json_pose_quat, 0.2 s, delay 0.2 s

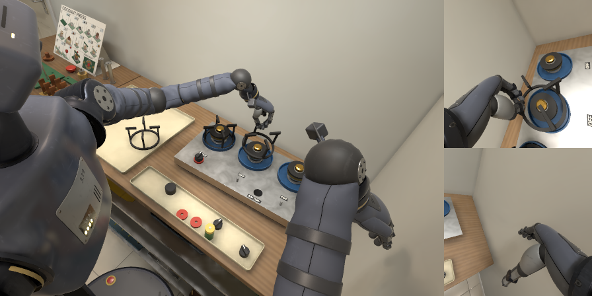R 608 -58 432, 0 0 -100, 100 0 0, 96, tips 15 -12 123, 21 106 124, 4 106 125, -13 107 122, -28 104 102. L 579 489 220, 0 -1 -100, -99 -11 0, 1, tips 16 -39 124, 24 -56 125, 7 -55 125, -10 -43 56, -22 -42 51. Base. Camera 323 -285 871, 10 70 -71, 99 -6 9
{"right": {"position": [0.608, -0.058, 0.432], "rotation": [0.000, -0.707, -0.707, 0.001], "gripper": 0.096, "thumb": [0.015, -0.012, 0.123], "index": [0.021, 0.106, 0.124], "middle": [0.004, 0.106, 0.125], "ring": [-0.013, 0.107, 0.122], "little": [-0.028, 0.104, 0.102]}, "left": {"position": [0.579, 0.489, 0.220], "rotation": [0.002, 0.746, -0.666, 0.002], "gripper": 0.001, "thumb": [0.016, -0.039, 0.124], "index": [0.024, -0.056, 0.125], "middle": [0.007, -0.055, 0.125], "ring": [-0.010, -0.043, 0.056], "little": [-0.022, -0.042, 0.051]}, "base": [0.000, 0.000, 0.000]}

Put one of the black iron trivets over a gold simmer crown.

{"right": {"position": [0.608, -0.059, 0.432]}, "left": {"position": [0.579, 0.488, 0.182], "rotation": [0.003, 0.744, -0.668, 0.004], "gripper": 0.000, "thumb": [0.020, -0.083, 0.096], "index": [0.019, -0.033, 0.113], "middle": [0.005, -0.033, 0.112], "ring": [-0.010, -0.044, 0.056], "little": [-0.021, -0.042, 0.051]}}
